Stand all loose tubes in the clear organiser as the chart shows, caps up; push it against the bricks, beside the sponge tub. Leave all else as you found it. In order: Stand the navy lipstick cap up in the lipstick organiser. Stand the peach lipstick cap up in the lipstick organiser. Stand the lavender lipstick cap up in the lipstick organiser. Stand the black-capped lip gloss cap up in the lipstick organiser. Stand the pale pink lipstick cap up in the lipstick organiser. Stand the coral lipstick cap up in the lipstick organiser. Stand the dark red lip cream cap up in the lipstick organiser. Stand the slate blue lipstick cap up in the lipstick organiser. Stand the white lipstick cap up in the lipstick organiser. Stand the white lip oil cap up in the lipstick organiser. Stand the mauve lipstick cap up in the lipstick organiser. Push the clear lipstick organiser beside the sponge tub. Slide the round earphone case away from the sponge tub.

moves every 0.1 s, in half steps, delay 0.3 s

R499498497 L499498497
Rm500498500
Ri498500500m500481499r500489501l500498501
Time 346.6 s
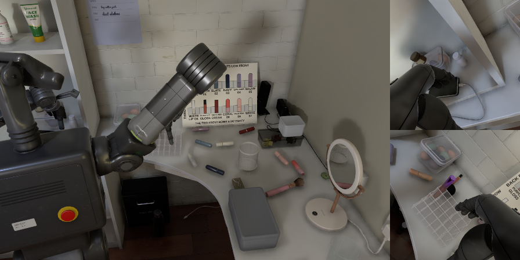C535 R468672496500600500469500595096t515488623i521606624m504606625r487607622l472604602e499570422 L359667508500600500531500405096t515512623i521394624m504394625r487393622l472396602e298644453

Ri496500500m500456485r500458494l502476507
Ri495500500m502444462r502436467l506446496
Rm502457456r503448447l507438468
Ri498500500m502481467r502476454l504461454
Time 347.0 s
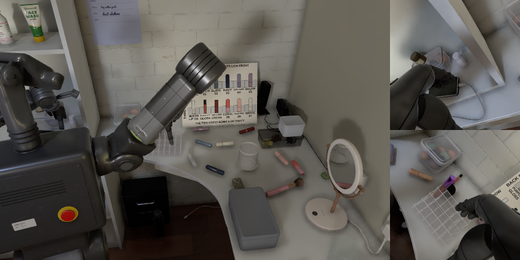C535 R468672496500600500469500595093t515488623i519606624m504586623r487592623l472599605e499570422 L359667508500600500531500405096t515512623i521394624m504394625r487393622l472396602e298644453

Rr501496475l502487462
Rm500499493r500500493l500501484
Rm500500496l501500495
Rr500500498 Lm500502500
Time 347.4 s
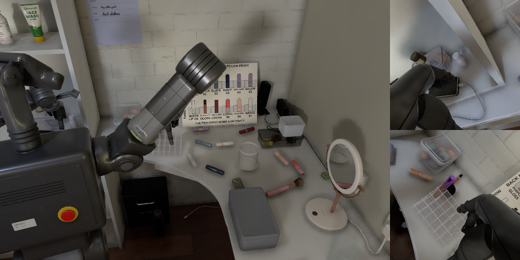C535 R468672496500600500469500595072t515488623i516605624m506544579r490540570l478539566e499570422 L359667508500600500531500405096t515512623i521394624m504394625r487393622l472396602e298644453

Rl500500498 Li498500500m500519499r500511501l500502501
Li496500500m500544485r500542494l502524507
Rl500500499 Li495500500m501556462r502564467l506554496
Lm502543456r503553448l507562468
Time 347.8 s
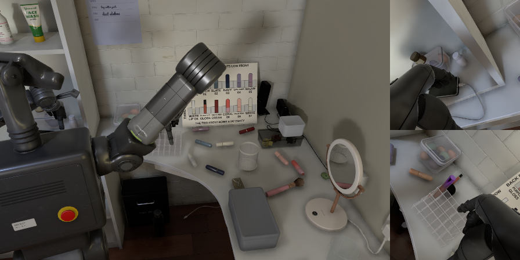C535 R468672496500600500469500595072t515488623i516605624m506544575r490540567l479539561e499570422 L359667508500600500531500405096t515512623i521394624m504398625r487395622l472396602e298644453

Li498500500m502519467r502525453l504539454
Lm501504486r501504475l501512464
L498498499m501501494l500500483
Li499501500m500500496r500500497l501500495
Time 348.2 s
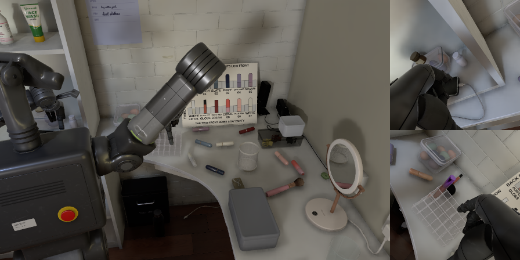C535 R468672496500600500469500595072t515488623i516605624m506544575r490540566l478539560e499570422 L359667508500600500531500405072t515512623i516396624m505455586r490460582l478458588e298644453

R491490504499500502500t500506501i499494501e499498502 L505496494501502498500t500494501i499506501l501500497e499492502
R482478513500500504500t500511501i499489501e507506499 L519494485502504496500t500489501i500511501m500500498l501500498e501480503
R474460525497500510500t500512501i500489501e541540483 L535498476502510492500t500488501i500514501e501484503
R466442530493500521500t500513500i500488500e572576474 L551508468504516488500t500487500i500513500e502504501
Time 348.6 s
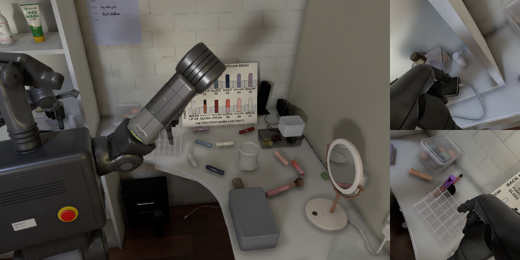C535 R468672496500600500469500595072t515488623i516605624m506544575r490540566l478539560e499570422 L359667508500600500531500405071t515512623i515396624m506456576r490460567l478461561e298644453

R462428530491500531500t500513500i500487500 L557518464504522484500t500487500i500513500
R462422530490500536500t500513500i500487500 L558526462503526481500t500487500i500512500
R461420532488500536500t500514500i500487500 L555532463502526479500t500486500i500513500
R461422532488498536500t500512500i500488500 L549534467503524481500t500488500i500511500
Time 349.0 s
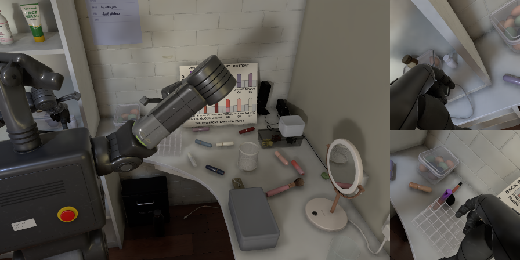C535 R462664501490599497469500595049t515503624i515590625m506544575r490540566l478539560e506576420 L367668504505600502524500403048t515497624i515412625m506456574r490460566l479461560e298642454

R460426533489498535500t500509500i500495500 L542530472503518486500t500490500i500505500
R459432535491500531500t500501500i500495500 L533526479500512491500t500502500
R460448533492502525500t500502500e507522547 L521516486t500494499i501510499m500500499r500499499l500500499
R465472529496502516500e499510540 L508506493t500499500i500502500m499500500r500499500l500499500
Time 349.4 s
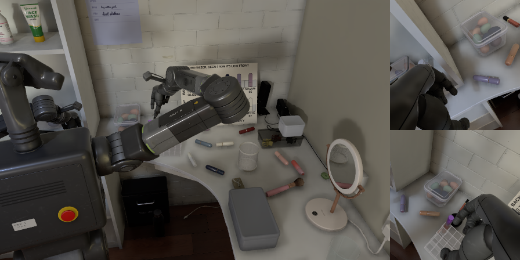C535 R454648507466594489468500595026t515518624i515574625m506544575r490540566l478539560e516591422 L379674497518598502507500400025t515481624i515427625m506456574r490460566l479461560e298650452

R475490518498500508500t501512498i501488498m500500498r500501498l501500498 Lt500494499i500505499m500500499l500500499
R486498509t500502500i500497500m500500499r500501500l501500500 Lt500500501i499496500m500500501l500500501
Rt500510498i501490498m500500498r500500498l500500499
Rt499495501i499506501m500500501r500500501l500500501
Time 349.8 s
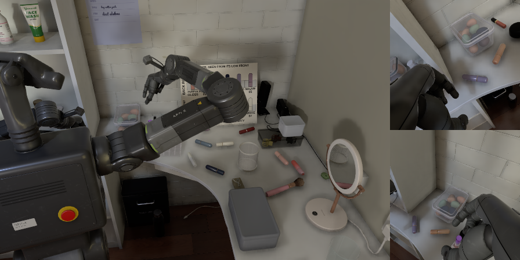C535 R447640513453587485469500595022t515521624i515572625m506544574r490540566l478539560e518596430 L383677495521598501504500400019t515478624i516432625m506457574r490460566l479461559e299654451

L499498497
hold
hold
R497496496 L497498496
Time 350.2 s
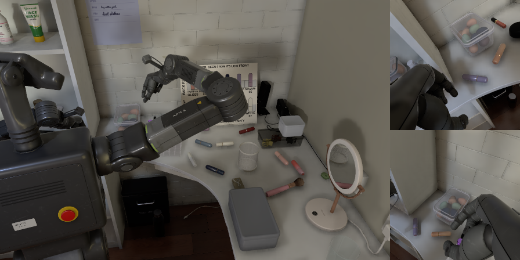C535 R446640514453587484469500595016t515525624i515569625m506544574r490540565l479539559e518597432 L383677495521598501504500400020t515478625i515429625m506457575r490459566l478461560e299654451

R496494495 L497496496
hold
hold
R499498497
hold
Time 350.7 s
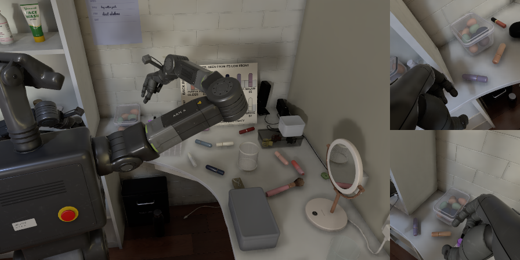C535 R446640514453587484469500595020t515522624i515571625m506544574r490540566l479539560e518597432 L382677495521598501504500400020t515478625i515429625m506457575r490459566l478461560e299654451

B500499499
B500494493
B500485482
B499474468
B498465456
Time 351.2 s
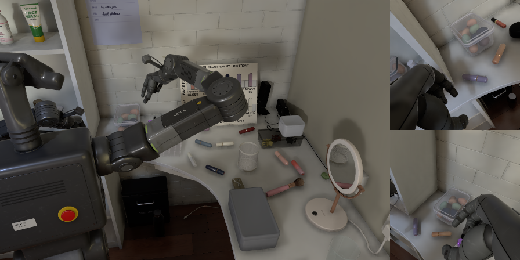C535 R447640514453587485469500595020t515522624i515571625m506544574r490540566l479539560e519597431 L383677495521598501503500400020t515478625i515429625m506457575r490459566l478461560e300654452

B497456446
B497450439
B497445433
B496443430
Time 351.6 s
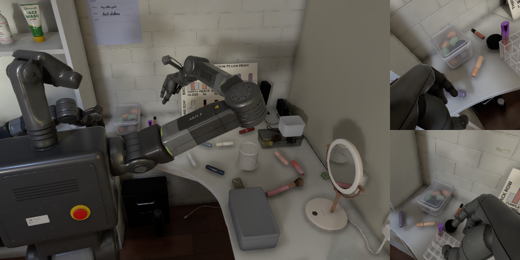C535 R475640510451587490481500598020t515522624i515571625m506544574r490540566l479539560e537597420 L410677499521598498491500400020t515478625i515429625m506457575r490459566l478461560e323654466

B496441428
B496443429
B496445432
B496450439
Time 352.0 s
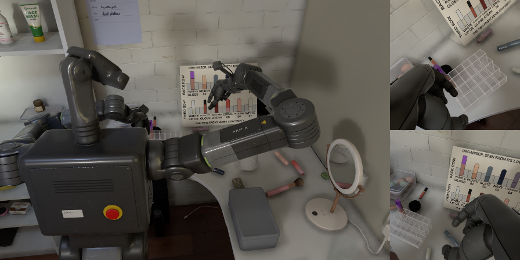C535 R516640499450587499499500600020t515522624i515571625m506544574r490540566l479539560e557597402 L451677500520598494474500404020t515478625i515429625m506457575r490459566l478461560e353654481

B497456446
B498465456
B499474468
B500483480
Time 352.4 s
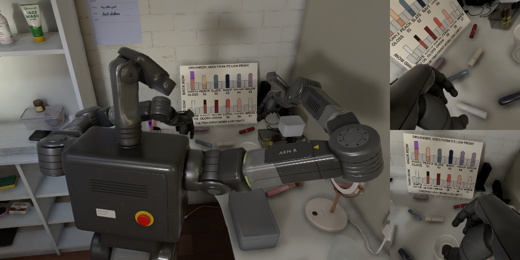C535 R562640475451587510520500598020t515522624i515571625m506544574r490540566l479539560e583597369 L498677490518598490454500411020t515478625i515429625m506457575r490459566l478461560e403654494

hold
hold
hold
hold
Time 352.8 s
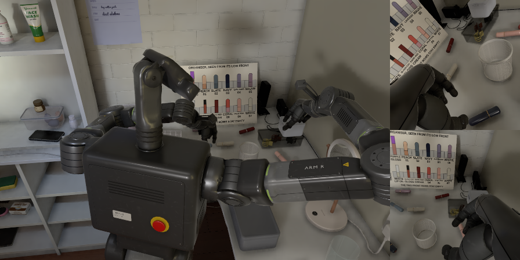C535 R575640466452587513526500597020t515522624i515571625m506544574r490540566l479539560e589596359 L512677485517598489448500415020t515478625i515429625m506457575r490459566l478461560e417654495

hold
hold
hold
hold
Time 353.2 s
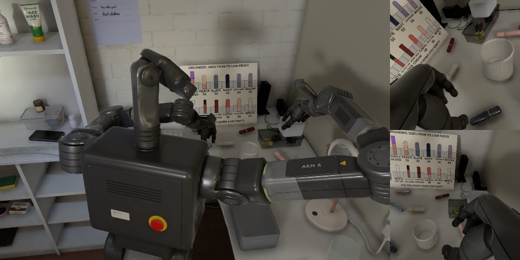C535 R574640467452587513526500597020t515522624i515571625m506544574r490540566l479539560e589597359 L511677486518598489448500415020t515478625i515429625m506457575r490459566l478461560e417654495

hold
hold
hold
L493518501503500504500
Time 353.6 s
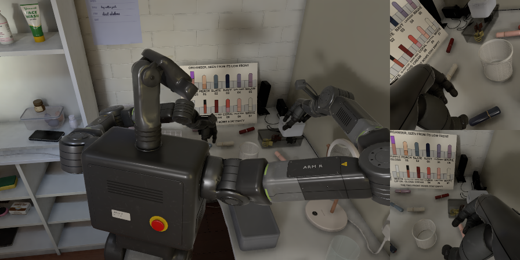C535 R574640467452587513526500597020t515522624i515571625m506544574r490540566l479539560e589597359 L511677486518598489448500415020t515478625i515429625m506457575r490459566l478461560e417654495

L488538501506500510500
L486562502513500518500
L487570500515500523500
L489568499514500521500
L490554502510500516500
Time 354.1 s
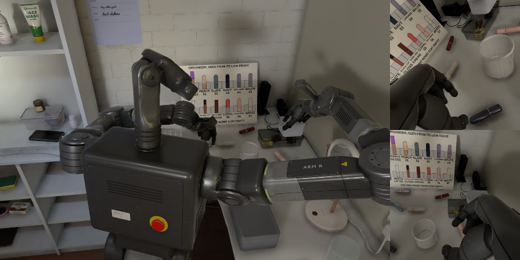C535 R574640467452587513526500597020t515522624i515571625m506544574r490540566l479539560e589597359 L510682486513599492448500414020t515478625i515429625m506457575r490459566l478461560e418656494

L493530501
L496510500
hold
hold
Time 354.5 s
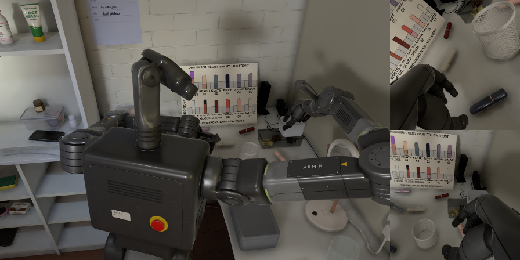C535 R574640467452587513526500597020t515522624i515571625m506544574r490540566l479539560e589597359 L508694487501600499448500415020t515478625i515429625m506457575r490459566l478461560e420658493

L505510494e509500500
L512524490
L512538490
L507544495
